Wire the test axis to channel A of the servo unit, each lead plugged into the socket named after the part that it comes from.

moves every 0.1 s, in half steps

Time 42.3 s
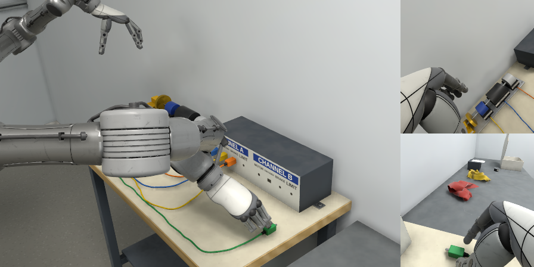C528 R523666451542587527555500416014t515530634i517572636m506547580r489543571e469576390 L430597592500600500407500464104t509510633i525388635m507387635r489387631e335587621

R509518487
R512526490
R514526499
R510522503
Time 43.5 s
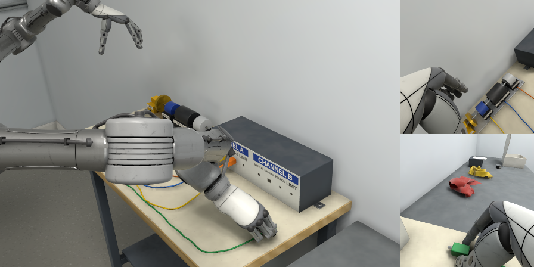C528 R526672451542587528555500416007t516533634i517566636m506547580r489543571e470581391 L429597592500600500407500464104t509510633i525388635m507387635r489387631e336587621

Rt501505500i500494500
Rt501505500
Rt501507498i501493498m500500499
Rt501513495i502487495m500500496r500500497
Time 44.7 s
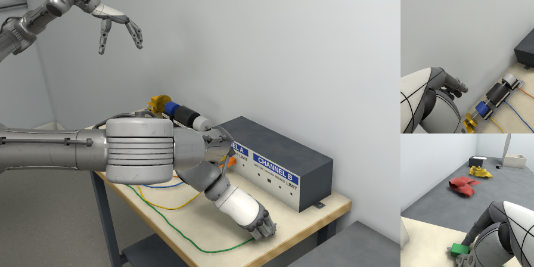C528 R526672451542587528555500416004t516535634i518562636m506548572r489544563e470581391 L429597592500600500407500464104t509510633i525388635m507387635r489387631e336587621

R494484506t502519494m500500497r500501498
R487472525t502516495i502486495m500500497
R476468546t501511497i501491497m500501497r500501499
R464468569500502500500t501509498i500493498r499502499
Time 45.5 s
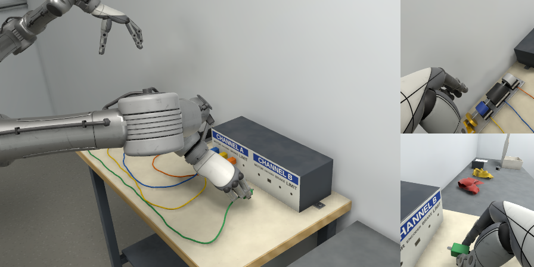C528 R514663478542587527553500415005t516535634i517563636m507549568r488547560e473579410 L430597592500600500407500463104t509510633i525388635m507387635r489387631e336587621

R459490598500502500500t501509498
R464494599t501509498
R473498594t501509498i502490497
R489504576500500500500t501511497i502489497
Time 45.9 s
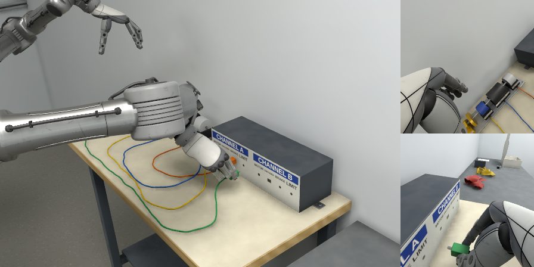C528 R508662499542587526553500415005t516535634i517563636m507549568r488547560e472582429 L429597592500600500407500463104t509510633i525388635m507387635r489387631e336587621

R505506555t501513496i502487496
R510504528t501515496i502485495m500500499
R509500509t501516495i502484494
R504500500t501515496i502486495
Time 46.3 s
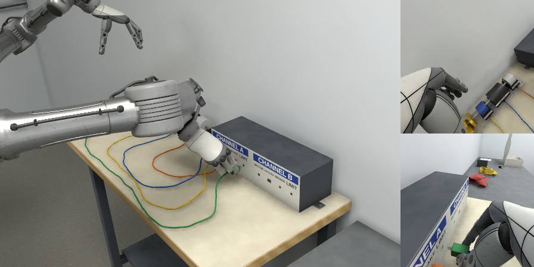C528 R510663505542587526552500415004t516535634i517563636m507549568r488547560e471584437 L430597592500600500407500464104t509510633i525388635m507387635r489387631e336587621

Rt501509498i502491497
R498498499t501508498
Rt501508498m500500501
Rt501509497i501492497
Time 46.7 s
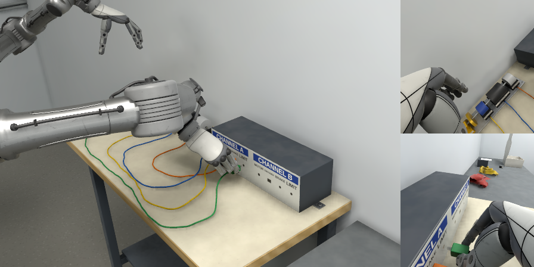C528 R510663505542587526553500415005t516535635i518563636m507549568r488547560e471584437 L429597592500600500407500463104t509510633i525388635m507387635r489387631e336587621

R501498498t501509497
R504500502500502500500
R505500503
R505498503
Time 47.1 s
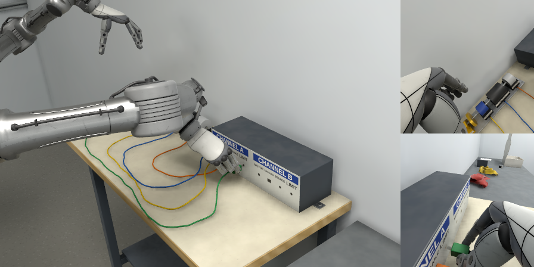C528 R511663506543587525552500415005t516535634i518564635m507549569r488547560e471585438 L429597592500600500407500464104t509510633i525388635m507387635r489387631e336587621

R504496500
R503498499
R504498500t501509498i501490497
R504498502t501508498i501491497
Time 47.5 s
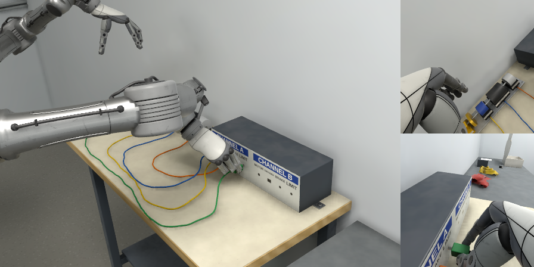C528 R512663506543587525552500414005t516535634i517563635m507549569r488547560e471585438 L429597592500600500407500464104t509510633i525388635m507387635r489387631e336587621

Rt501509498i501490497
Rt501511497i502489497
Rt501513496i502487496m500500499
Rt501515496i502485495
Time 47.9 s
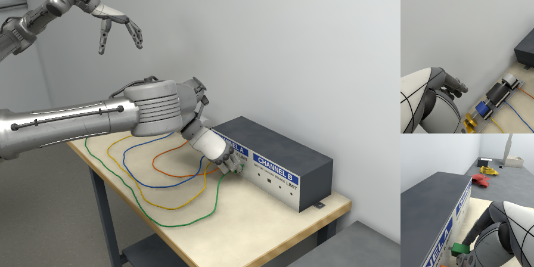C528 R512663506543587525552500414005t516535634i517563636m507549568r488547560e471585439 L429597592500600500407500464104t509510633i525388635m507387635r489387631e336587621

Rt502519494i503481493
R503500499t503529488i505471486m500499501r500499501
R504502500t504533486i507468484
R505502503t504533485i506467483
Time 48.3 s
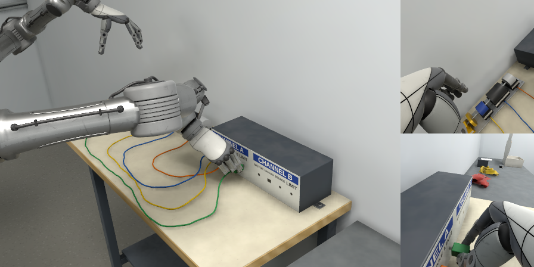C528 R512663506542587525552500414003t516536634i518563636m507548569r488546561e471585439 L429597592500600500407500464104t509510633i525388635m507387635r489387631e336587621

R509500505t504532486m500500499r500501499
R512500507t504533486
R514500507t503532486m500501499
R514500507t504532486
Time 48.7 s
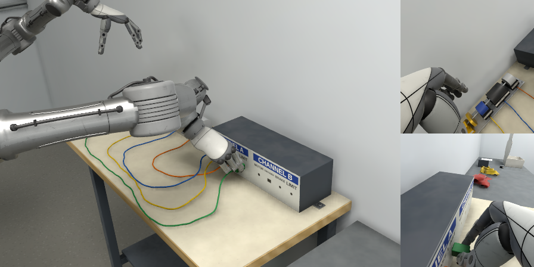C528 R514663507542587525552500414003t516536634i518563636m507549568r488547560e470585440 L429597592500600500407500464104t509510633i525388635m507387635r489387631e336587621

R512500507t504532485
Rt504532486
Rt504532485
Rt504532486
Rt504532486
Rt504532486
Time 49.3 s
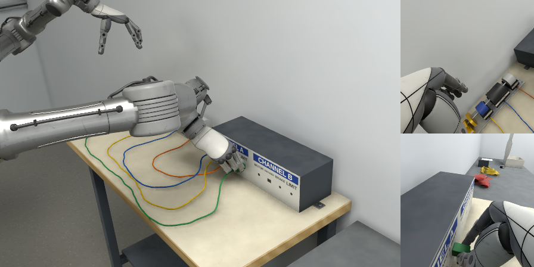C528 R514663508542587525552499414003t516537634i517563636m507549567r488547560e470586440 L429597592500600500407500464104t509510633i525388635m507387635r489387631e336587621

R504500500t504532486
R501498498t504532486
R499498497t504532486
R497498496t504532486
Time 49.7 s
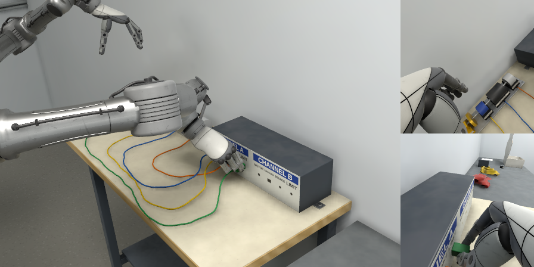C528 R514663507543587525552500415003t516537634i518563636m507549568r488547560e470585440 L430597592500600500407500463104t509510633i525388635m507387635r489387631e336587621

R497498496t504532486
Rt504532486
Rt503526490i504474488
Rt502517494i503482493m500500499r500500499
Rt501515495i502484494
Rt502517495i502482493
Rt502519494i502480492m500500501r500500501
R501498498t501512497i501488496
Rt501506498i501494498m500500501r501500500
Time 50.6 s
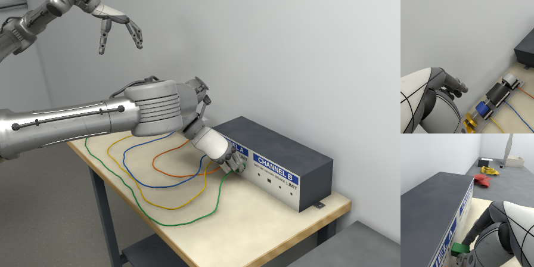C528 R514663507543587525552500414004t516536634i517563636m507549567r488547560e470585440 L429597592500600500407500464104t509510633i525388635m507387635r489387631e336587621

R500498500t500500499i501500500m500500499r500500499
Ri501500500
R501500498t500499500i500501500
hold
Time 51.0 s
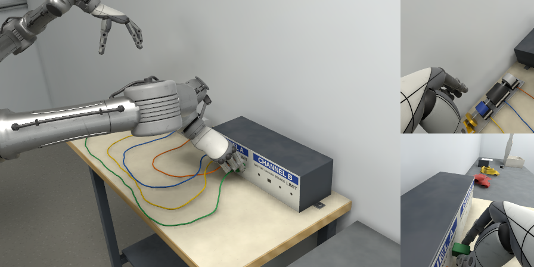C528 R514663507543587525552500415007t516534634i518565636m507549567r489547559e470585440 L429597592500600500407500464104t509510633i525388635m507387635r489387631e336587621

Rt500499500
Rt499496500i499504500
hold
Rt500498500i500504500m500500502r500499502
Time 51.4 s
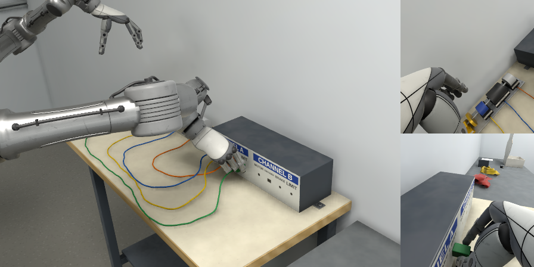C528 R514664507543587525552500414011t515531634i517569636m507549566r489547559e470585440 L429597592500600500407500464104t509510633i525388635m507387635r489387631e336587621

Rt500498500
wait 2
Rm500499500
Rt499497501
hold
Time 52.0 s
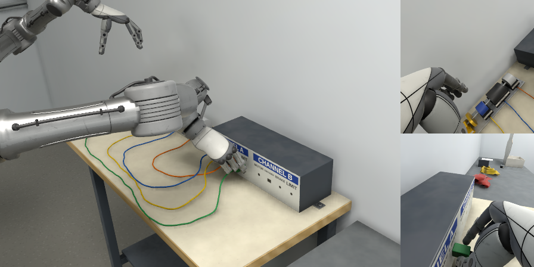C528 R514663507543587526552500414011t515531634i518570636m507548568r489546561e470585440 L429597592500600500407500464104t509510633i525388635m507387635r489387631e336587621

R495492497
R491484495
R484472492
R475456487t500499500
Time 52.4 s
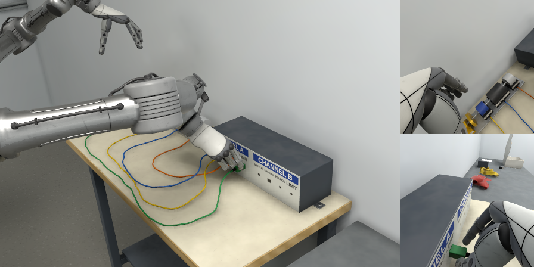C528 R512660507543587526552500415014t515529634i518570636m507548568r489546561e471583439 L429597592500600500407500463104t509510633i525388635m507387635r489387631e336587621

R461442488t500498500i499503500m500499505r500499504
R446434496t499495500i499507500m500498508r501498507
R432436509t499492500i499510500m500499509r501498507
R424442521m500500506r500499506
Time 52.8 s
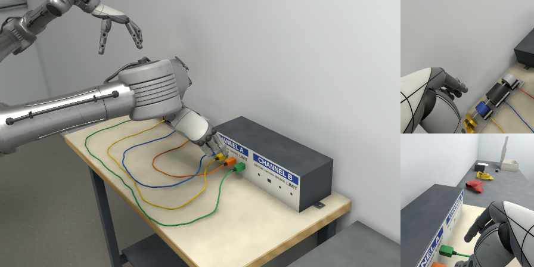C528 R500647507543587526552500415023t514523634i517578636m507546577r489544568e470575437 L429597592500600500407500464104t509510633i525388635m507387635r489387631e335587621

R422454529m500501504e484464543
R425462531r500500502e476450555
R435468529e472444553
R450476521e477462544
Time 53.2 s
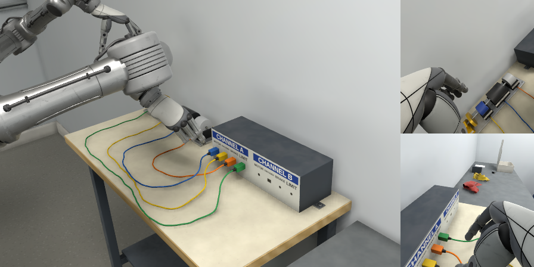C528 R485639514543586526552500415027t514521634i516581636m507547580r489544571e466565446 L429597592500600500407500464104t509510633i525388635m507387635r489387631e336587621

R468486513e486482527
R485494503
hold
hold
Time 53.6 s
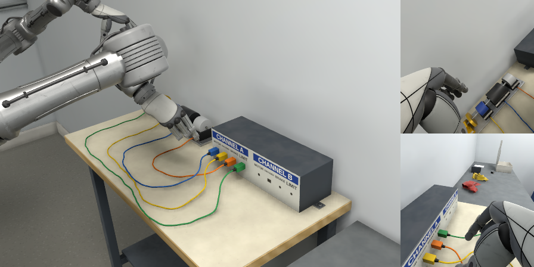C528 R483638515543587525552500414027t514521634i516581636m507547580r489544571e464562449 L430597592500600500407500464104t509510633i525388635m507387635r489387631e336587621

hold
hold
hold
hold
